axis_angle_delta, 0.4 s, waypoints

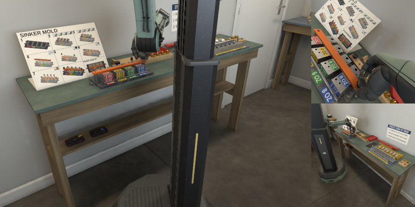R 62 -500 954, 2 -2 -100, 75 -66 3, 46, tips 15 21 149, 31 86 150, 8 86 150, -13 48 80. Base. Camera 126 900 1420, -9 -87 -49, -99 11 -1

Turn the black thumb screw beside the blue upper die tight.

position: 2.9 -1.3 0.0; rotation: 0.03 0.06 1.00 1.9; gripper: 4.4; thumb: 0.6 0.3 0.0; index: 0.0 0.1 0.0; middle: 0.0 0.0 0.0; ring: 0.0 0.1 0.0
base: 0.0 0.0 0.0
